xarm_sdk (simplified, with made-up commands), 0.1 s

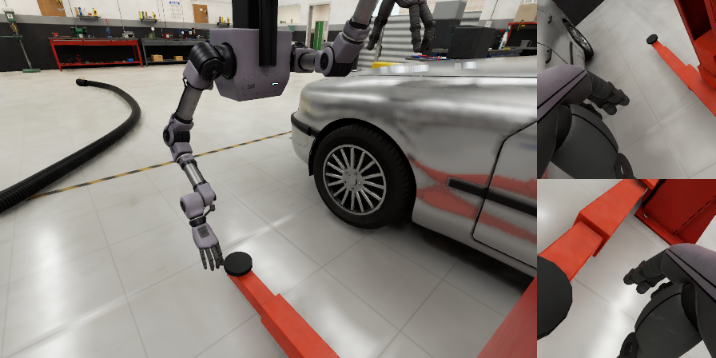R 245 -377 240, 0 0 -100, 100 0 0, 96, tips 15 -12 123, 26 105 124, 5 106 125, -16 106 122, -40 102 103. L 621 -42 983, 1 1 -100, -100 0 -1, 96, tips 15 12 123, 26 -105 124, 5 -106 125, -16 -106 122, -40 -102 103. Base. Camera 963 -682 995, -68 55 -48, 62 78 1
right.set_servo_cartesian([244.8, -377.3, 239.9, 180.0, 0.0, 90.0])
right.set_gripper_position(850)
right.move_thumb(15.0, -12.1, 123.1)
right.move_index(25.9, 105.4, 124.4)
right.move_middle(5.0, 106.3, 125.3)
right.move_ring(-16.1, 106.2, 121.7)
right.move_little(-39.7, 102.0, 103.2)
left.set_servo_cartesian([621.1, -41.6, 983.1, -179.5, 0.3, -89.7])
left.set_gripper_position(850)
left.move_thumb(15.0, 12.0, 123.1)
left.move_index(25.9, -105.4, 124.4)
left.move_middle(5.0, -106.2, 125.3)
left.move_ring(-16.1, -106.3, 121.7)
left.move_little(-39.7, -102.0, 103.2)
base.move(0.0, 0.0, 0.0)

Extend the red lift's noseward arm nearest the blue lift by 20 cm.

right.set_servo_cartesian([248.5, -374.7, 237.9, 179.3, 0.9, 97.0])
base.move(0.1, 0.0, 0.0)
